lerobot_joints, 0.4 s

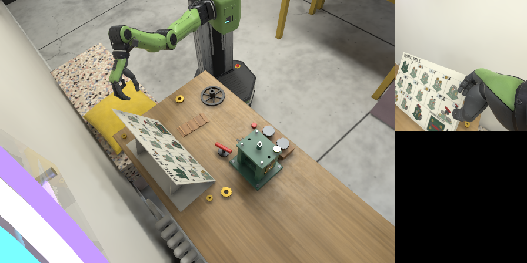R joints 108 50 38 -94 20, 507 -680 266, 44 15 -89, 40 -92 4, 40, tips 15 19 124, 23 75 125, 6 74 125, -10 40 66. Torso joints 449. Base. Camera 1258 -660 1071, -49 14 -86, 45 88 -11
{"j1.pos": 107.8, "j2.pos": 50.5, "j3.pos": 37.9, "j4.pos": -93.9, "j5.pos": 20.4, "grip.pos": 42, "thumb_x.pos": 14.9, "thumb_y.pos": 19.5, "thumb_z.pos": 124.1, "index_x.pos": 23.4, "index_y.pos": 74.7, "index_z.pos": 124.9, "middle_x.pos": 6.3, "middle_y.pos": 74.4, "middle_z.pos": 125.0, "ring_x.pos": -10.0, "ring_y.pos": 40.2, "ring_z.pos": 66.2, "t1.pos": 449.4, "forward.pos": 0.0, "left.pos": 0.0, "turn_left.pos": 0.0}

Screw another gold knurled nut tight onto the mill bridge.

{"j1.pos": 104.3, "j2.pos": 52.1, "j3.pos": 38.5, "j4.pos": -96.8, "j5.pos": 19.2, "grip.pos": 41, "thumb_x.pos": 14.9, "thumb_y.pos": 19.5, "thumb_z.pos": 124.1, "index_x.pos": 23.4, "index_y.pos": 74.5, "index_z.pos": 124.7, "middle_x.pos": 6.3, "middle_y.pos": 74.9, "middle_z.pos": 125.0, "ring_x.pos": -9.8, "ring_y.pos": 40.3, "ring_z.pos": 66.5, "t1.pos": 449.3, "forward.pos": 0.0, "left.pos": 0.0, "turn_left.pos": 0.0}
